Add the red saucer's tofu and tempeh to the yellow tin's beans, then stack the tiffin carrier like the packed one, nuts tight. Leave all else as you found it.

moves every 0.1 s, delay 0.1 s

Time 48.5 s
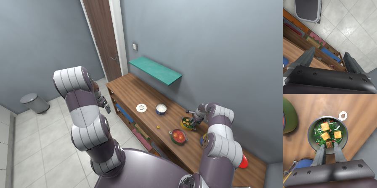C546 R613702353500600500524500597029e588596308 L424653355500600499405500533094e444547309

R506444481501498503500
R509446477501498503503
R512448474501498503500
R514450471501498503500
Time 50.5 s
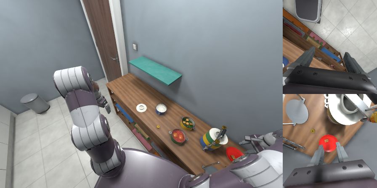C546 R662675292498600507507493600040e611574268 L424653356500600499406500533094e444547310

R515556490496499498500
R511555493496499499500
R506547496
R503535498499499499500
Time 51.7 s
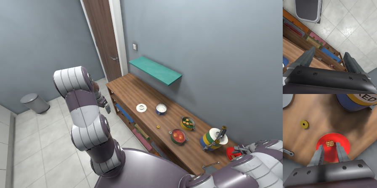C546 R669707288500600500504500600040e621602270 L424653355500600499405500533094e444547310

R500517499
R500513499500498499500
R500511499
R499509500
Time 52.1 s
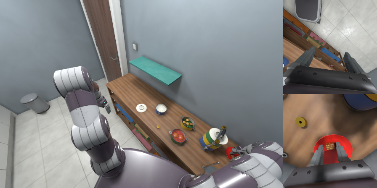C546 R669714288500600500498500600040e622608270 L424653355500600499405500533094e444547310

R499504500
hold
hold
R499499499500500500486
hold
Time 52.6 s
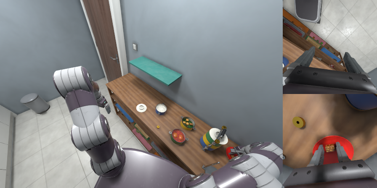C546 R669716288500600500498500600040e622610270 L424653355500600499405500533094e444547310

hold
hold
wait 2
R498483499500499500500
R495467498500498500500
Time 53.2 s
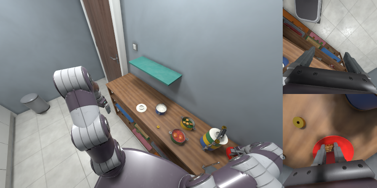C546 R669716288500600500498500600027e622610270 L424653355500600499405500533094e444547310

R486455496499495499500
R475452493498492499500
R468451492498490499500
R465453492498490500500
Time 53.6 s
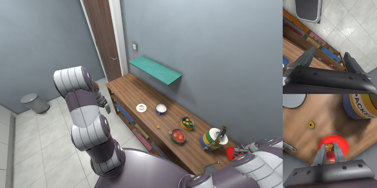C546 R664700286501600499491501600027e618592270 L424653355500600499405500533094e444547310

R463455493497490500500
R462456495497489500500
R460457498497488501500
R458459500497487501500
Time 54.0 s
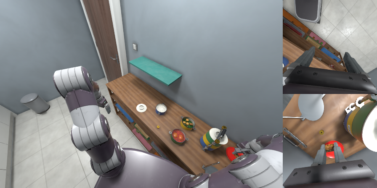C546 R650682284504600496476505597027e607571268 L424653356500600499405500533094e444547310

R457461504497486501500
R456464508497485501500
R454469515498483502500
R454475521498481502500
